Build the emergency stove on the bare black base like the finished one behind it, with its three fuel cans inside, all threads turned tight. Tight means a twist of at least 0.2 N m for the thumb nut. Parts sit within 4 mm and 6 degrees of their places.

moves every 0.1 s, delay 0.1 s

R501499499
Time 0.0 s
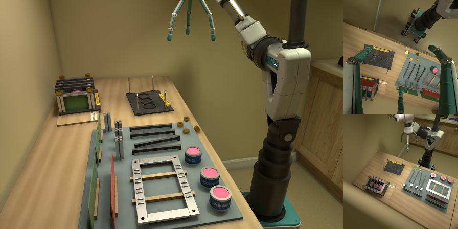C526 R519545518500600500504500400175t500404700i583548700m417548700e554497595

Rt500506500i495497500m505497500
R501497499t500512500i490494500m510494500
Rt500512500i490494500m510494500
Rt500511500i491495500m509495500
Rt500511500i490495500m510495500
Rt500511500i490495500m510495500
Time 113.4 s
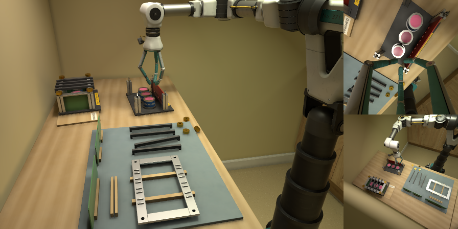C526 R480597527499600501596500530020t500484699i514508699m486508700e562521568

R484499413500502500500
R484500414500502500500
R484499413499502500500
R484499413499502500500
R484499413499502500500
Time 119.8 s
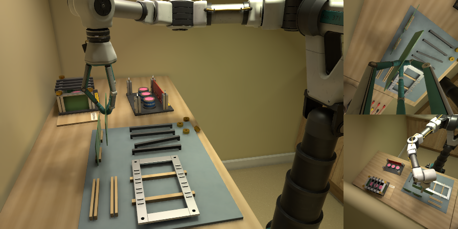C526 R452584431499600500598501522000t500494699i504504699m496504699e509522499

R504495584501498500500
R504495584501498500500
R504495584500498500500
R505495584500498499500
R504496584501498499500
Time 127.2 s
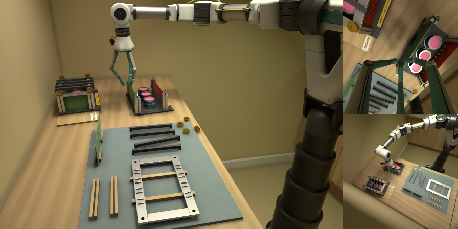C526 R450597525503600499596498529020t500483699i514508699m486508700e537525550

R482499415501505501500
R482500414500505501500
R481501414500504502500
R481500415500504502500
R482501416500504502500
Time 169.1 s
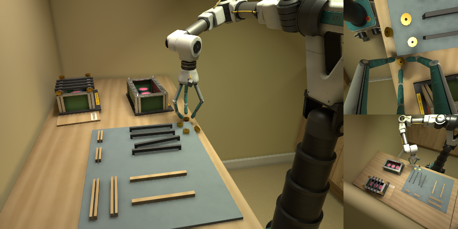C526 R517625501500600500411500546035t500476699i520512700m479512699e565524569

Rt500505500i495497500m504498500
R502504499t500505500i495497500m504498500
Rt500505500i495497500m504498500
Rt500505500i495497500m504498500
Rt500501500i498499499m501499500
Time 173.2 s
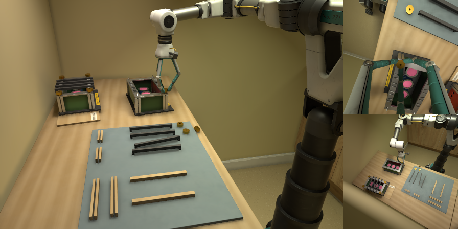C526 R493604525500600500400500496020t500484699i513508699m484509699e569519571

hold
hold
R501499499500524500500
R500499499500548500500
R500499499500566500500
R500499499500572500500
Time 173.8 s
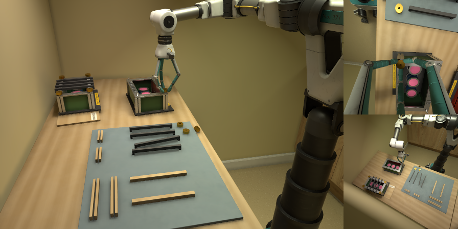C526 R493604525500600500407500537020t500484699i513507699m484510699e569519571

R500499500500574500500
R500499500500575500500
R500499500500576500500
R500499501500576500500
R501499501500575500500
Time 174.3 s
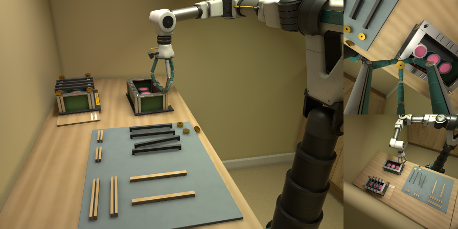C526 R493604525500600500477500597020t500484699i513507699m484510699e568519571

R501499501500575501500
R501499501500575501500
R502499501500575500500
R502499501500575500500
R502499500500575500500t499506498i488496496m512492496
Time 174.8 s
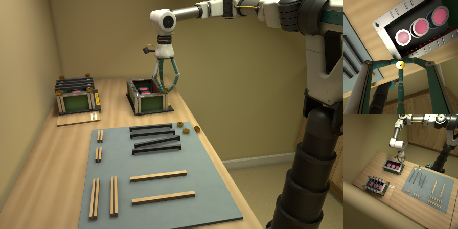C526 R493604526500600500581500558020t500484699i513507699m484510699e569519571

R502499500500575500500
R503499500500575500500t499505499i490497497m510493496
R503499499500576500500i491498497m511493496
R503499499500576500500m512493496
R502499499500575500500
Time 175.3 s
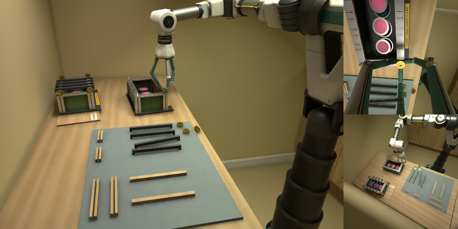C526 R493604526500600500590500456021t500484699i513508699m484509699e570519571

R502499499500575500500
R502499498500575500500
R502499498500575500500
R502499498500575500500
R502499498500575500500
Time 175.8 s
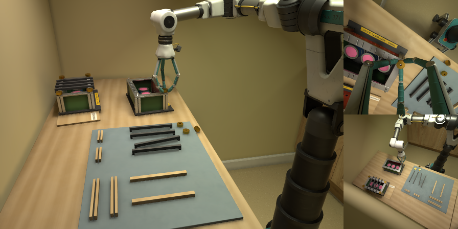C526 R494604526500600500504500400021t500484699i514508699m484510699e570519571

R502499498500576500500
R501499498500572500500t500504499i493498498m509494497
R501499498500552500500t500501499i498499499m503498499
Rt500499500i501500500m499500500
Rt500499500i501501500m499501500
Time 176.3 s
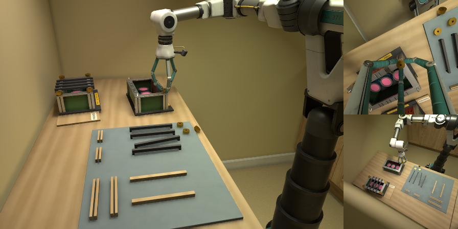C526 R494604525500600500428500430022t500483699i515508699m484510699e569519571

Rt500498500i501502500m498501500
Rt500497500i502502500m498501500
Rt500494500i505503500m496502500
Rm496501500
Rm498500500
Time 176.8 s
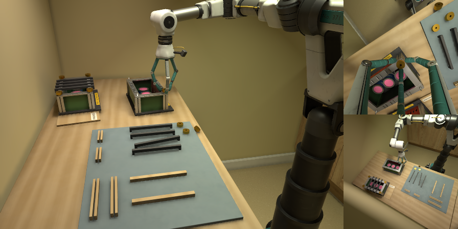C526 R494604525500600500425500434034t500477699i520511699m479513699e569519571

Ri501501500
R501498499500496500500t500499500
R501498499500476500500
R501498499500452500500
R501499499500434500500
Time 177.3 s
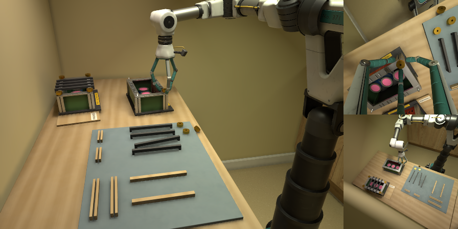C526 R494604525500600500442500419036t500476699i521512699m479512699e569519571

R501498500500426500500
R500498500500423500500
R500498500500422500500
R501499499500422500500
R501499499500422500500
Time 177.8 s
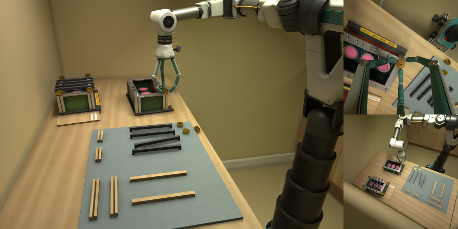C526 R493604525500600500545500411036t500476699i521512699m479512699e569519571

R501498499500422501500
R501498499500423501500
R501498500500423500500
R501499499500422500500
R501499499500422500500
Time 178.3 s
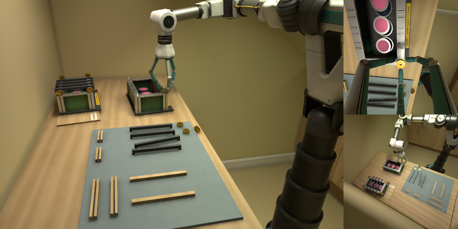C526 R493604526500600500600500500036t500476699i521512699m479512699e569519571

R501499499500422500500
R502498499500422501500
R501498499500422501500
R501498499500423500500
R501498499500423500500
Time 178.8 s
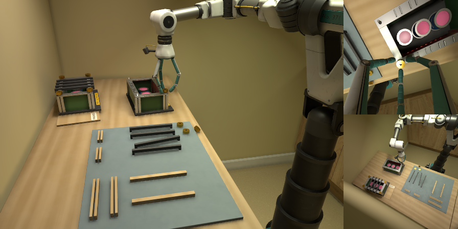C526 R493604525500600500553500585036t500476699i521512699m479512699e569519571

R501499499500422500500
R501499499500422500500
R502499499500422500500
R502498499500422500500
R501498499500422500500
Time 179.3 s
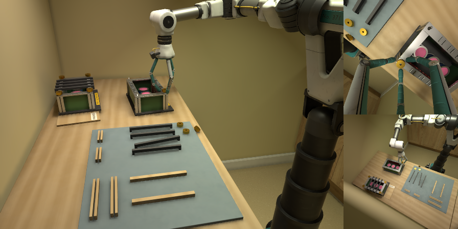C526 R493604525500600500438500579036t500476699i521512699m479512699e569519571

R501498500500423500500t500502500i498499500m501499500
R501499499500423500500t500504500i496497500m503498500
R501499499500427500500
R501499499500447500500t500504500i496497500m503498500
R502498499500470500500t500504500i496498500m503498500
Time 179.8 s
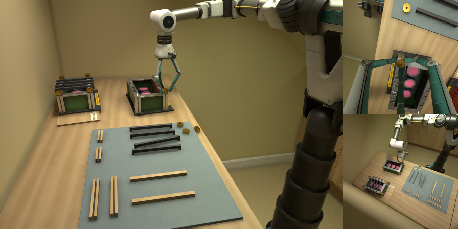C526 R493604525500600500400500494028t500479699i517510699m482511699e569519571

Rt500504500i496498500m503498500
Rt500499501i499500500m503498501
Rt500498500m503498500
Rt500504499i495497498m503498499
R501499499500514500500t500509497i489493496m508495496
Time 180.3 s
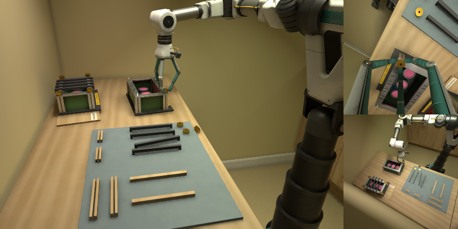C526 R493604526500600500403500477024t500481699i515509700m485509700e569519571

R501499499500537501500t500510497i488493495m509495496
R501499500500559501500t500507498i489494496
R501499500500571501500
R501499500500576500500t500507498i488496496m508494497
R501499500500578500500
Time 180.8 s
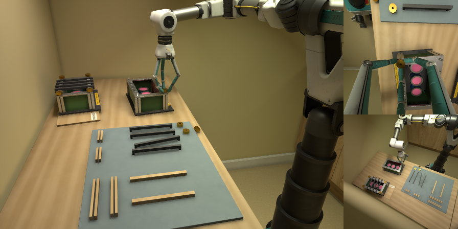C526 R493604525500600500408500540021t500483699i515507699m486509699e569519571

R501499500500578500500
R501499500500578500500t500508498i486496496m509493497
R501499499500578500500t500510497i485496495m510492496
R502499499500578500500i484495495m511492496
R502499499500578500500m512492496
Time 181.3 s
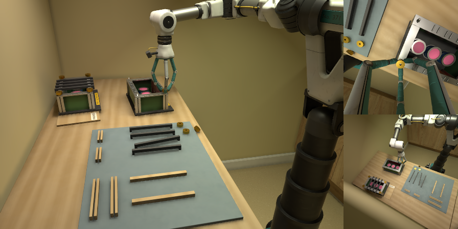C526 R493604526500600500496500600021t500483699i514508699m485508699e569519571

R502498499500577500500t500510497
R502498499500577500500
R502499499500578500500
R502499499500578500500
R502499499500578500500
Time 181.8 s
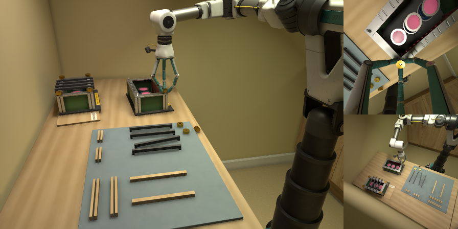C526 R493604526500600500588500548021t500483699i514508699m485508699e569519571

R501499499500578500500
R501498499500578500500
R501498499500578500500i484495495
R501498499500578500500
R501499499500578500500
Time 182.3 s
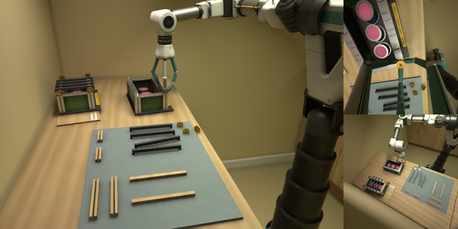C526 R493604526500600500582500442021t500483699i514509699m485509699e569519571

R501499498500578500500
R501499498500578500500
R501499499500577500500
R500499499500577500500
R500498499500578500500
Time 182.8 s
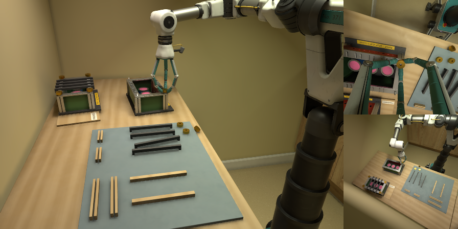C526 R494604526500600500474500404021t500483699i514509699m485509699e569519571

R500499499500565500500t500505499i492497498m507496498
R500499499500541500500t500501500i499500500m500500501
R500499500500519500500t500499500i501501500m499500500
Rt500499500m498501500
R501499499t500498499i501502499m498501499
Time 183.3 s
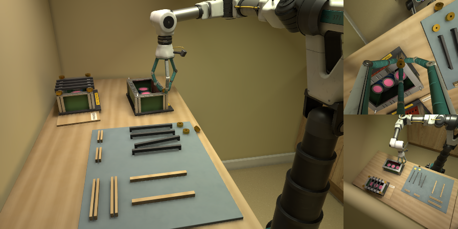C526 R493604526500600500425500434024t500482699i516509700m484509700e569520571

Rt500497500i501502500m497502500
Rt500495500i504504500m496502500
Ri504502500
hold
hold
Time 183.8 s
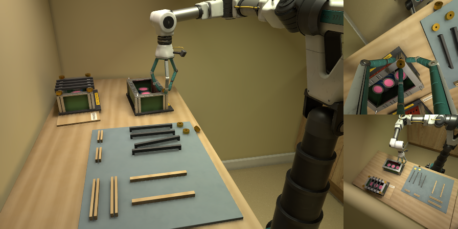C526 R493604526500600500425500434035t500476699i521512699m480512699e569520571

R501498499500487500500
R501498499500463500500
R501498499500441500500
R501499499500429500500
R502499499500424501500
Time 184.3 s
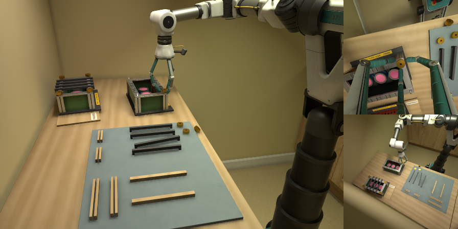C526 R493604526500600500459500409035t500476699i521512699m479512699e569520571

R502499499500423501500
R502498499500423501500
R501498499501423500500
R501498499501422500500
R501499499501422500500
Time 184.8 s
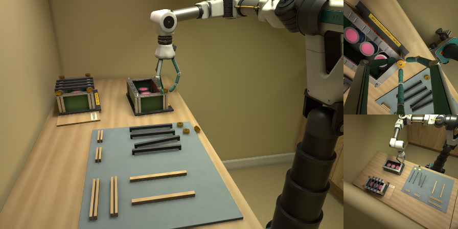C526 R493604526500600500563500422035t500476699i521512699m479512699e569519571

R501499499500422500500
R501499499500423500500
R501498499500423500500
R501498499500423500500
R501498499500422500500
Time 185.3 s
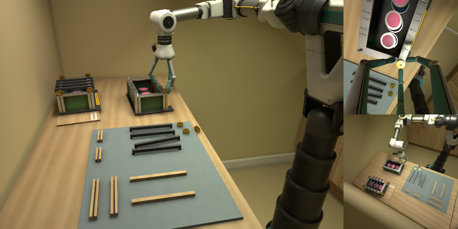C526 R493604526500600500595500533035t500476699i521512699m479512699e569520571

R501499499500422501500
R501499500500422501500
R502499500500422500500
R502498499500423500500
R502498499500423500500
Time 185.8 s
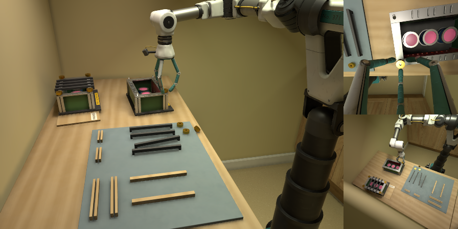C526 R493604526500600500512500599035t500476699i521512699m479512699e569520571

R501498499500423500500
R501499499500422500500
R501499499500422500500
R501499499500422500500
R501498499500422500500t500504500i496497500m504498500
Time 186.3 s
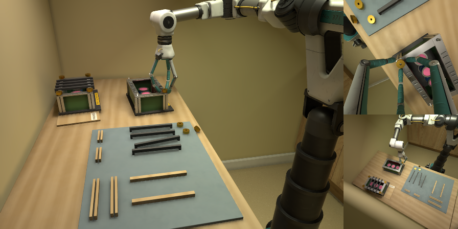C526 R493604526500600500416500555035t500476699i521512699m479512699e569520571

R502498499500423500500
R501498499500436500500m504498500
R501499499500459501500t500503500i496498500m504498500
Rt500503500i496498500m504498500
Rt500504500i496498500m504498500
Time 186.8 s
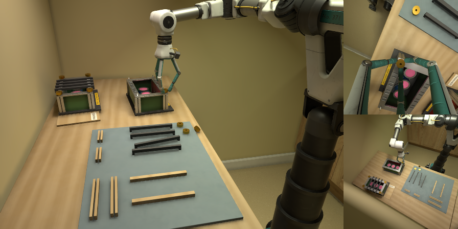C526 R493604526500600500402500481024t500481699i516509699m484509699e569520571

Rt500501500i498499499m502499499
Rt500505498i493495497m507496497
R501499499500504500500t500509497i487492495m513493495
R502499499500525499500t500510497i486492495m514493495
R502498499500549499500
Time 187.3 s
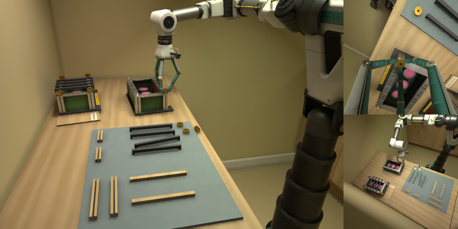C526 R493604526500600500402499481021t500482699i515508699m486508699e569519571

R502498499500567500500
R502498498500574500500
R501498498500577500500
R501498499500577500500
R501498499500578500500
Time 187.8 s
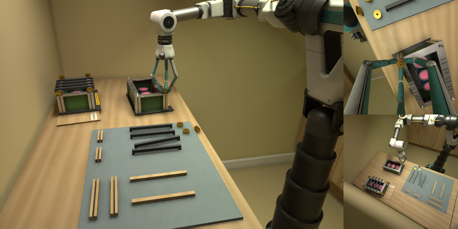C526 R493604526500600500435500576021t500483699i515508699m486509699e569520571

R501498499500578500500
R501498499500578500500
R501499499500578500500
R501499499501578500500
R501498499501578500500
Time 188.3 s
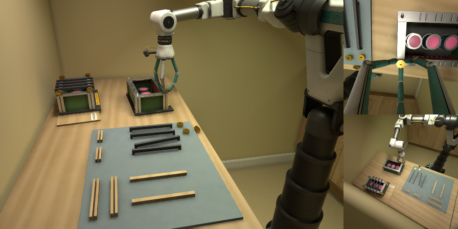C526 R494604525500600500530500595021t500483699i515508699m486509699e569520571

R501498499500578500500
R501498500500578500500
R501498500500578500500
R501499500500578500500
R501499500501578500500
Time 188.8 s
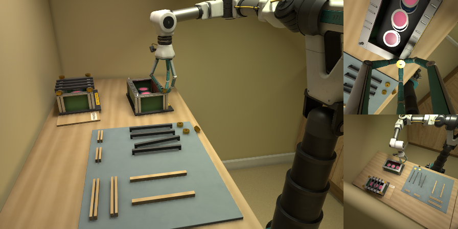C526 R493604525500600500599500515021t500483699i515508699m486508699e569520571

R501498500501578500500
R501499500500577500500
R501499500500577500500
R502498500500578500500
R502498500500578500500
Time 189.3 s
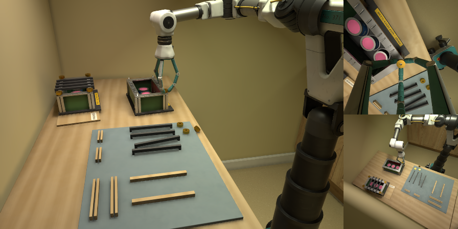C526 R493605525500600500558500418021t500483699i515509699m486509699e569520571

R502499500500578500500
R502499499500578500500
R502498499500578500500
R502498499500574500500t500506498i489494496m509494497
R502498499500553500500t500502499i496498499m503498499
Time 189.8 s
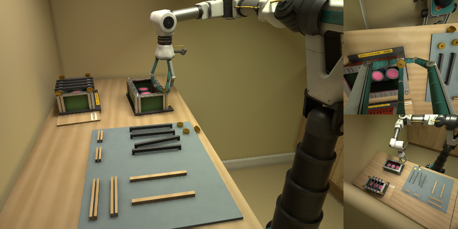C526 R493605526500600500443500418021t500483699i515509699m486509699e569520571

R502498499500529500500t500499500i501500500m499500500
Rt500499500i501501500m499501500
Rt500498500i502501500m499501500
Rt500498500i502501500m498501500
Rt500496500i503502500m497502500
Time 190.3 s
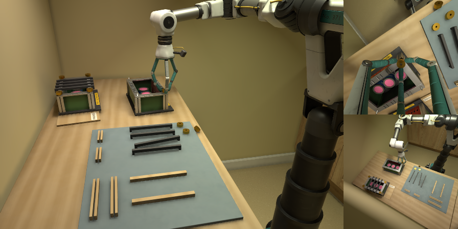C526 R493604526500600500424500435026t500481699i517510699m484510699e569520571

Rt500497500i503502500m497502500
Rt500497500m497501500
R501499499m498500500
R501499499500496500500t500499501i501500500m498500500
R501499499500475500500t500499501
R501499499500452500500
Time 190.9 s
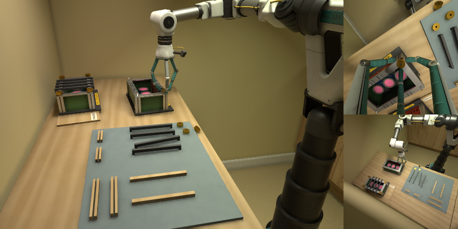C526 R493605526500600500426500433035t500476699i521512700m480512699e569520571

R501498499500434500500
R501498499500426500500
R501498499500423500500
R502499499500422500500
R502499499500422500500
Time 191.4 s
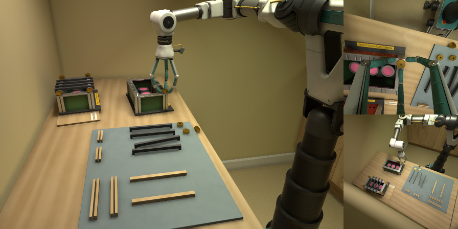C526 R493604526500600500501500400035t500476700i521512700m479512699e569520571

R502499499500422500500
R501498499500423501500
R501499499500423501500
R501498499500423501500
R501499499500422500500
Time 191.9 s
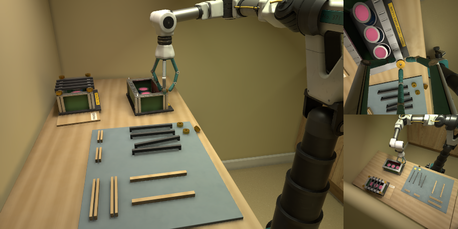C526 R493605526500600500590500456035t500476700i521512700m479512699e569520571

R501498499500422500500
R501499499500422500500
R501498499500422500500
R501498499500422501500
R501498499500422501500
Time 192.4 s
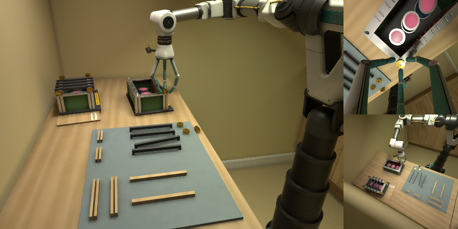C526 R493605526500600500579500562035t500476700i521512700m479512699e569520571

R501499499500423500500
R502499499500423500500
R501499499500422500500
R501498499500422500500
R502498499500422500500
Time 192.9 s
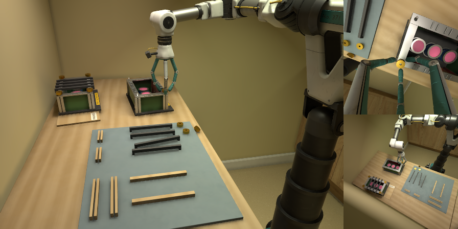C526 R493605526500600500480500598035t500476700i521512700m479512699e569520571

R502499499500423500500
R501499499500423500500t500503500i497499500m502499500
R501499499500422500500t500505500i495498500m504497500
R501498499500426500500t500506500
R501498499500447500500t500505500i496497500m504498500
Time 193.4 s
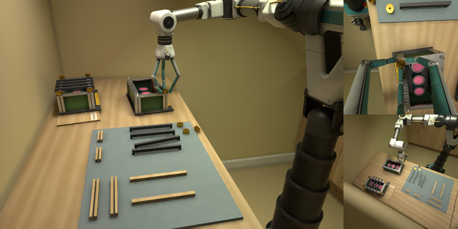C526 R493605526500600500403500525031t500478700i519511700m481511699e569520571

R501498499500471500500t500505500i496497500m504498500
Rt500506500i496497500m504498500
Rt500503499i497498499m503499499
Rt500506497i492494496m508496497
Rt500510496i487491495m513493495
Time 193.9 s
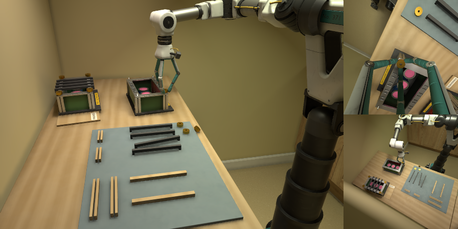C526 R493604526500600500402500478023t500483700i515510700m484509700e569520571

R501499499500513500500t500512496i486490494m514492495
R501499499500537501500i487491495
R501499499500559501500
R501499499500571500500
R501499499500576500500t500509497i488493496m510493496
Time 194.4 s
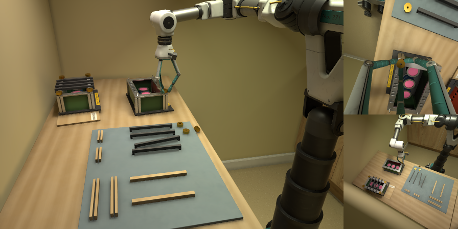C526 R493605526500600500402500521021t500484699i515508699m485509699e569520571

R501499499500577500500t500508498i490495497m508495497
R501498499500578500500
R501498499500578500500
R501499499500578500500m508494497
R501499499500577500500
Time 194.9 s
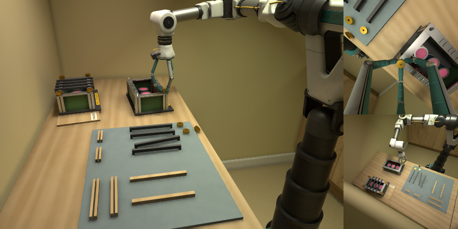C526 R493605526500600500475500597021t500483699i515509699m485509699e569520571

R501499499500577500500
R501499499500578500500
R501499499500578500500
R501499500501578500500
R501499500501578500500
